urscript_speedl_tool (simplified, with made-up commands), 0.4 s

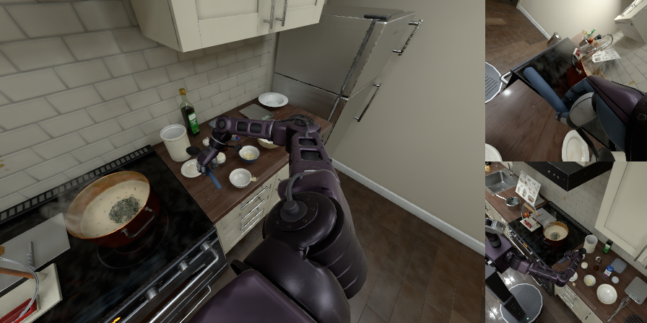R -136 512 405, -8 100 -2, -75 -7 -66, 13, tips 13 26 104, 18 52 105, 3 50 105, -11 47 102, -23 47 91. Base. Camera 652, 0 74 67, 100 0 0

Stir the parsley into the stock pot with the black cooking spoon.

speedl(in_tool([-0.040, 0.106, -0.176, -0.33, 0.22, 0.54]), a=5)
rq_move(255)
set_thumb([-0.003, 0.000, 0.000])
set_index([0.000, 0.000, 0.000])
set_middle([0.000, 0.000, 0.000])
set_ring([0.002, -0.003, -0.001])
set_little([0.000, 0.000, 0.000])
set_base([0.000, 0.000, 0.000])
